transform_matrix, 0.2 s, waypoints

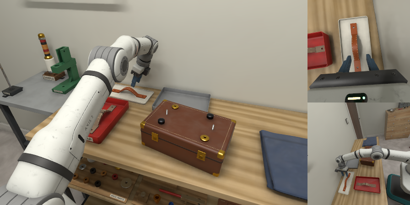R 750 306 879, -8 37 -93, 98 19 -1, 46. Camera 58 -292 1355, 68 48 -56, 56 -83 -1
matrix: -0.171 0.982 -0.077 0.750 0.912 0.187 0.366 0.306 0.373 -0.008 -0.928 0.879; gripper: 0.046

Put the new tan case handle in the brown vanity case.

matrix: -0.180 0.981 -0.077 0.741 0.907 0.196 0.372 0.322 0.380 -0.003 -0.925 0.872
